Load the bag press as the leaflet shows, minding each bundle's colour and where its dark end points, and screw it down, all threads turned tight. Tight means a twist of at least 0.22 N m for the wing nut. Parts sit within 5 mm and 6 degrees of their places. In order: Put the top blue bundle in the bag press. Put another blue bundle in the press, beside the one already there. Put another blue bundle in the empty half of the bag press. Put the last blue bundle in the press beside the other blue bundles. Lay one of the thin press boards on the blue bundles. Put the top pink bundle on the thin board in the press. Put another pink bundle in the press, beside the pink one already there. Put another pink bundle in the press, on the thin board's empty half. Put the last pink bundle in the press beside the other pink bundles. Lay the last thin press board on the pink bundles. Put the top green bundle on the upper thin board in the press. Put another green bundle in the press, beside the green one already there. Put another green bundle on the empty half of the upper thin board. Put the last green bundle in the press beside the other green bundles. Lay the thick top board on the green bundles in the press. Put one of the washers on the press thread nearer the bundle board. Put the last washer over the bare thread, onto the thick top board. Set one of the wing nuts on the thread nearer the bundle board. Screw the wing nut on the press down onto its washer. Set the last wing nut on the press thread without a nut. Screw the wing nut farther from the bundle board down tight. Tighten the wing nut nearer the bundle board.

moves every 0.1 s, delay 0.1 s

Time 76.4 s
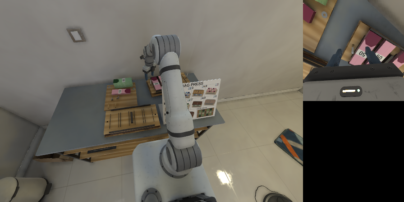C553 R486654430500600500558500582067e504552351 E490553

R434500486500473500500
R434500486500474501500
R434500486500476501500
R435503486500478501500
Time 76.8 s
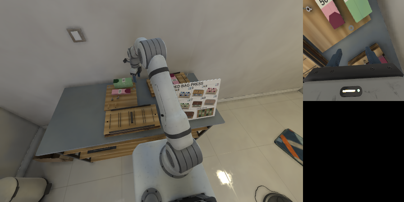C553 R459654425500600500524500597067e491555348 E490553

R435508485500479500500
R437516486500482500500
R441525487500486500500
R452538489500492501500
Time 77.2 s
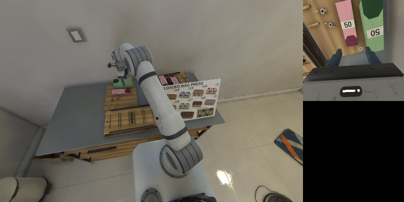C553 R434658420501600500497500600067e477565347 E490553

R464547492
R480545496
R491535498500500500500
R498518499
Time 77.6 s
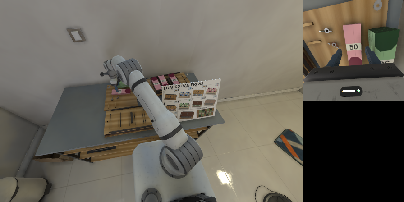C553 R421675417500600500492500600067e470578349 E490553

R500507500
hold
hold
R500499500
